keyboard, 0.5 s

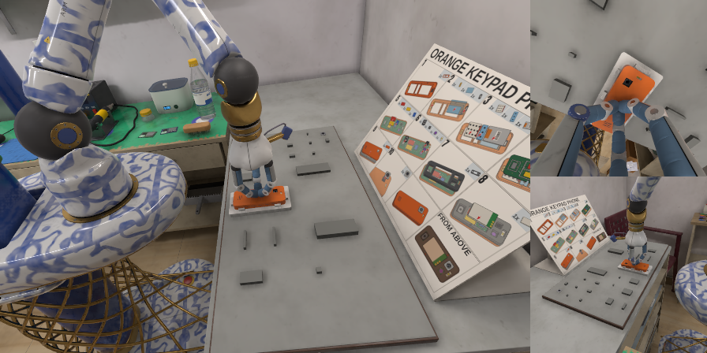R -67 404 448, 0 100 0, 4 0 -100, 0, tips 0 -7 144, 5 4 144, -6 4 144. Base. Camera 453, -8 63 77, 99 12 0

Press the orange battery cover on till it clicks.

> r9 z31 thumb 0 12 -10 index -14 -8 -16 middle 13 -8 -16
